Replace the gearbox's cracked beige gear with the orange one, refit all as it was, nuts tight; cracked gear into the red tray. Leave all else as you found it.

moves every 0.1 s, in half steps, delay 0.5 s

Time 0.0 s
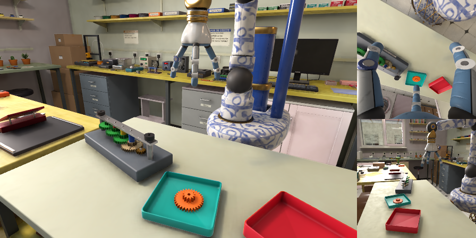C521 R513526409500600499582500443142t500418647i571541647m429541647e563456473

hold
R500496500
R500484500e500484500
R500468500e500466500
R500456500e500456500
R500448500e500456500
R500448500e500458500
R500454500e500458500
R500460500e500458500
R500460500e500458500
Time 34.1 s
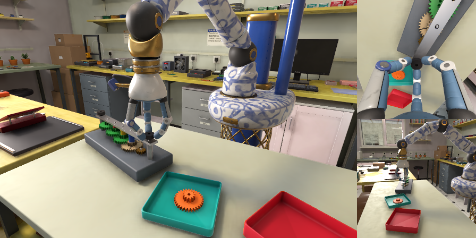C521 R483554367500600500579500561025t500479646i518510647m484511646e517458433

R499500502500608500500
R502500501502608501500m499500500
R502500501502608501500
R500498500501608503500
R500498500499608502500
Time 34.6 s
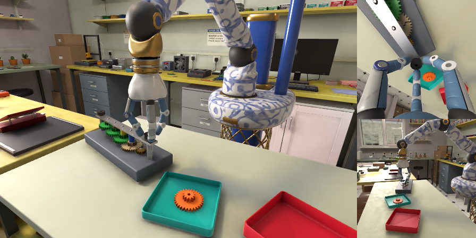C521 R483554367500600500594500466031t500477646i521512647m480512646e522457429

R500500500500608500500
R500500500500608500500
R500500500500608500500
R499500502500610500500
R499500502502608501500
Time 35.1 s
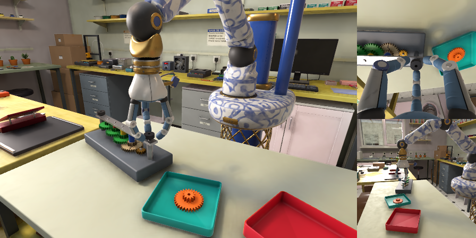C521 R483554367500600500521500402032t500476646i521513647m479512646e529456424

R500500500502608501500
R502500501499608502500
R502500501499608502500
R500500500500606500500
R498500499502606501500
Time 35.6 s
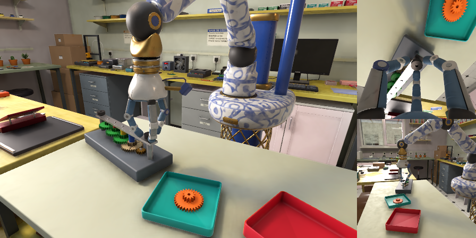C521 R483554367500600500428500431033t500476646i521513647m479512646e534457420

R499500502502608501500
R502500501499608502500
R502500501499610502500e526514479
R500500500500610500500
R498500499502608501500
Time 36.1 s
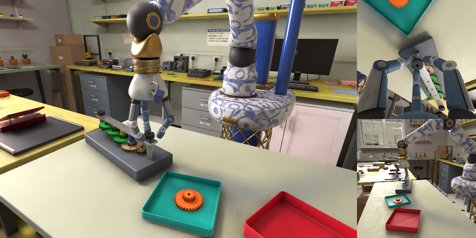C521 R483555367500600500403500524033t500476646i521513647m479512646e540459416

R500500500502608501500
R500500500499608502500
R502500501499608502500
R500498500500608500500
R500500500502602501500
